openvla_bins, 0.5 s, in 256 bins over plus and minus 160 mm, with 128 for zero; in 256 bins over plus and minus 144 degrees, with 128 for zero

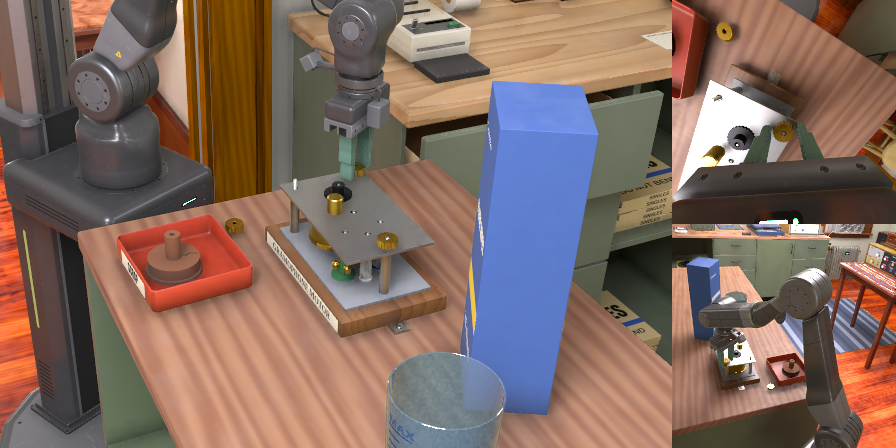R 29 -88 1536, -3 85 52, 52 -43 73, 37. Base. Camera 850, 3 -85 -52

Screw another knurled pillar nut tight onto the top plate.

128 128 128 130 79 98 86 128 128 128
